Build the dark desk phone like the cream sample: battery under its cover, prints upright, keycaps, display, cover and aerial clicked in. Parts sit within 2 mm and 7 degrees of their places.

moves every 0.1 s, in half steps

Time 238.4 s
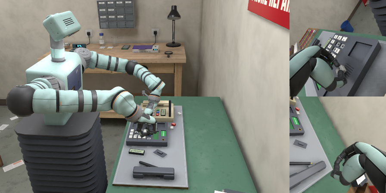C526 R497634445500600500594500534000t514534590i517543591m506537557e406578416 L497674534500600500539500592004t515474590i515451591m506464556e474625618

hold
Lm500500498
L498496500
hold
L498494498500494500500m500499499
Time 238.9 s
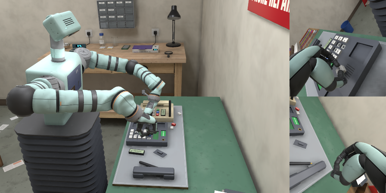C526 R497634445500600500594500534000t514534590i517543591m506537557e406578416 L497673534500600500539500592004t515474590i515451591m506464554e474625618

L497488492500482500500
L495484487500466500500e502482510
L492488481498450500500
L492492477498438500500
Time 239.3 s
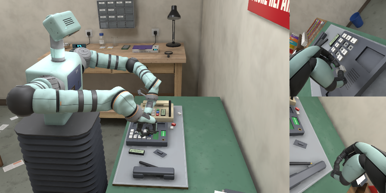C526 R497634445500600500594500534000t514534590i517543591m506537557e406578416 L496671531500600500521500598005t515474590i515451591m506463553e474621620

Ri500498499 L492494477500432500500
L492494477500428500500
L494496477498426500500
L494496477498426500500e505510471
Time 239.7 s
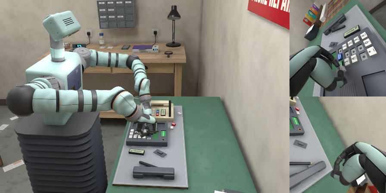C526 R497634445500600500594500534000t514533590i516543591m506537557e406578416 L495671526500600500469500595005t515474590i515451591m506463553e475617619

L492496477500426500500
L494496477500426498500
L494496477500426498500
L492498477500426500500
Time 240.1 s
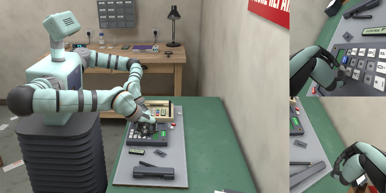C526 R497634445500600500594500534000t514533590i516543591m506537557e406578416 L493671520500600500419500559005t515474590i515451591m506463553e476619608

L492498477500428500500
L494500477500436500500
L494502479500448500500
L493508485500462498500
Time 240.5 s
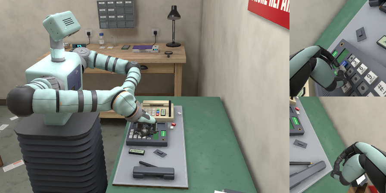C526 R497634445500600500594500534000t514533590i516543591m506537557e406578416 L492671514500600500401500515005t515474590i515451591m506463553e476620593

L495516493500480498500
L498516498500492500500
hold
hold
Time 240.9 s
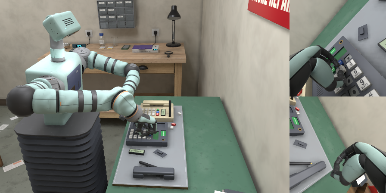C526 R497634445500600500594500534000t514533590i516543591m506537557e406578416 L492675513500600500400500505005t515474590i515451591m506463553e475621589

hold
L496502503
Rt501501500 L496506503
L496508503
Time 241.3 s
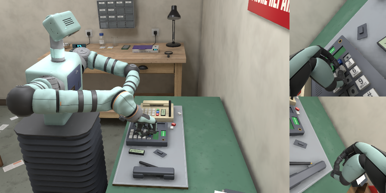C526 R497634445500600500594500534000t514533590i516543591m506537557e406578416 L492676513500600500400500505005t515474590i515451591m506463553e474622589

L498506502
hold
hold
hold
Lt501495498i501505499
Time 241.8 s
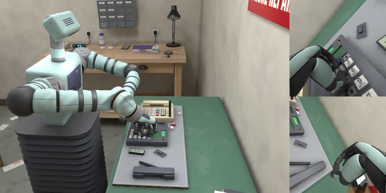C526 R497634445500600500594500534000t515533590i516543591m506537557e406578416 L492677513500600500400500505005t515474590i515451592m506463553e474623589

Lt500498499i500502499
Lt500501500i500499500
Lt500502500
Lt500503500i500497500
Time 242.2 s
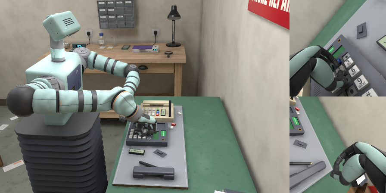C526 R497634445500600500594500534000t515533590i516543591m506537557e406578416 L492677513500600500400500505006t515475590i515450592m506463553e474623589

Li499495500m500500503
Lt500501500m500500505
hold
Lt500499500m500501504
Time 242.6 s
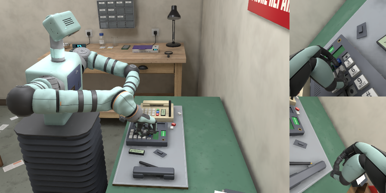C526 R497634445500600500594500534000t515533590i516543591m506537557e406578416 L492677513500600500400500505010t515477590i515446592m506463557e474623589

L498488502i500499500
L496478503i500499500
L498474509m500500502
L499474514
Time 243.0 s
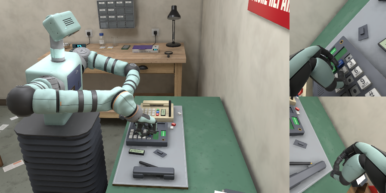C526 R497634445500600500594500534000t515533590i516543591m506537557e406578416 L492673513500600500400500505009t515476590i515445592m506464560e475621590

L498482513m500500502
L499492506
hold
hold
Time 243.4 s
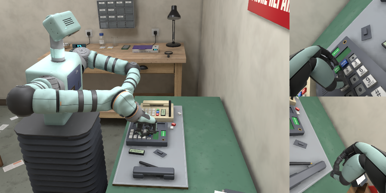C526 R497634445500600500594500534000t515533590i516543591m506537557e406578416 L492672515500600500400500505009t515476590i515445592m506464562e475619591

L498502500t500498500i500503500
L498508498t500495500i500505500
L497510496
L497510494i501505500
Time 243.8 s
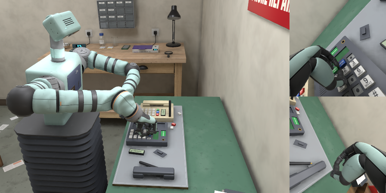C526 R497634445500600500594500534000t515533590i516543591m506537557e406578416 L492673514500600500400500505004t515473590i515449592m506464562e475621590

L497512496i501505500
L498512500i501505500
L498512502t500498500i500505500
L496512503t500497500i500505499
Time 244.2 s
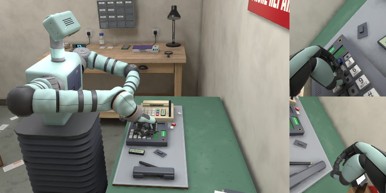C526 R497634445500600500594500534000t515533590i516543591m506537557e406578416 L492676513500600500400500505000t515471590i516454592m506464562e474623589

L496514503t500496500
L498518502
L498518502t500498501
L498514502
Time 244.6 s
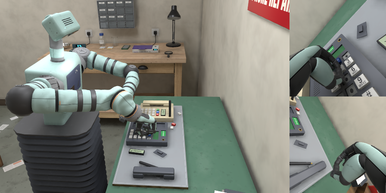C526 R496634446500600500594500534000t515533590i516543591m506537557e406578416 L492677513501600499400501505000t514468589i516457590m506464562e474623589

L498502502i500501502
L499486504t500498502
L499470508t500497501
L496460513t501500500
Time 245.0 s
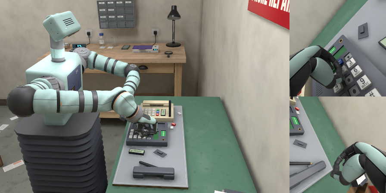C526 R497635445500600500594500534000t515533590i516543591m506537557e406579416 L492675514500600500400500505000t514467591i516457592m506464562e475622590

L496472511t501494496i501506496
Lt502488493i502512492m500500498
Rt500502499 L498496502t502484490i503514489m500500497
hold
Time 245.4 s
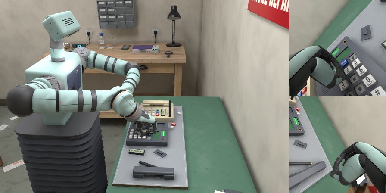C526 R497634445500600500594500534000t515533590i516543591m506537557e406578416 L492671515500600500400500505000t515466590i516458591m506464560e475620591

L499496504500502500500i503513490
L497484515500506500500t501492494i501506494
L493474528500514500500t500505499i499493499m500500502
L489476549500526500500t500514500i498483500m499500503
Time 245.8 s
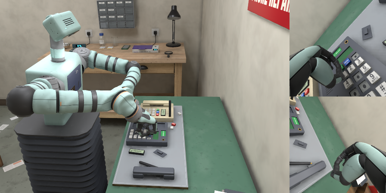C526 R497634445500600500594500534000t514533590i516543591m506537557e406578416 L492670517500600500400500508000t515466590i517458591m506464559e476618595

L486484566500538500500t499516502i497482502m499499503
L485490574500546500500i498487501e496498609
L486492576500552500500t499505500i499495500e487496614
L485496574500558500500i500499500
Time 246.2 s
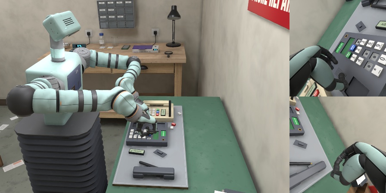C526 R497634446500600500594500534000t514533590i516543591m506537557e406578416 L489667533501600499410501543016t514481591i514440591m505463562e475618618

L487498572500560502500t500500499
L486498570500560502500i500501500
L486498570500560500500t501500500
L488498567500560500500
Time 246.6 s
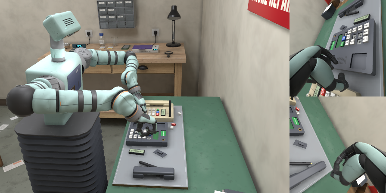C526 R497634445500600500594500534000t514533590i516543591m506537557e406579416 L486667548501600500438501579016t514480590i514441591m505463562e467615641

L488498567502562502500
L488500569500562502500
L488498569500560502500
L486500570500558500500
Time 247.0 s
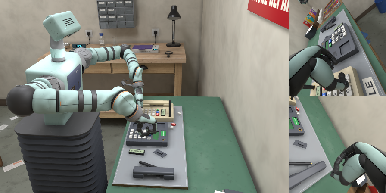C526 R497634445500600500594500534000t514533590i516543591m506537557e406579416 L484667563500600500480500598016t514480590i514441591m505463562e459608654

L486504570500558500500
L487510572500556502500
L487518572500552502500
L487526561500544502500
